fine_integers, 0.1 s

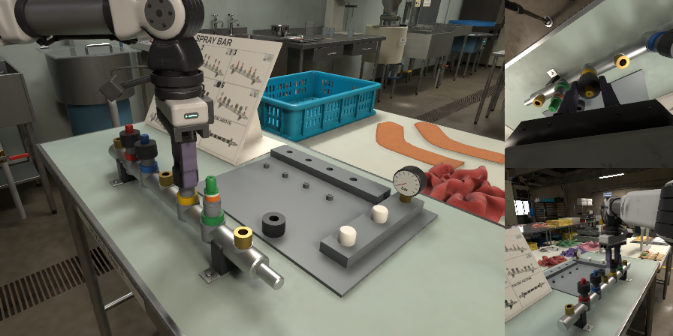R 555 33 113, -1 0 -100, 43 90 0, 37. Base. Camera 262 -335 351, 70 56 -45, 63 -78 1
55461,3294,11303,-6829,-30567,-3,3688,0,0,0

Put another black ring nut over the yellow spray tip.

55543,3344,11225,-6787,-30532,-58,4887,5,-2,0
